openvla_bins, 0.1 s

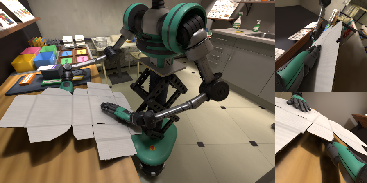R -400 76 772, -2 95 33, 29 32 -90, 30, tips 56 104 74, 27 143 97, 5 153 102, -18 145 97, -40 121 87. L -130 159 690, -66 60 45, 59 79 -19, 30, tips 55 -104 73, 27 -145 95, 4 -154 101, -18 -145 97, -40 -124 84. Base. Camera 1291, 0 -82 -57

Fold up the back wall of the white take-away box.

131 132 124 125 131 127 78 128 128 128 128 128 128 128 128 128 128 128 128 128 128 128 131 122 126 132 132 117 75 128 128 129 128 129 129 128 128 129 128 128 128 128 128 128 128 128 128
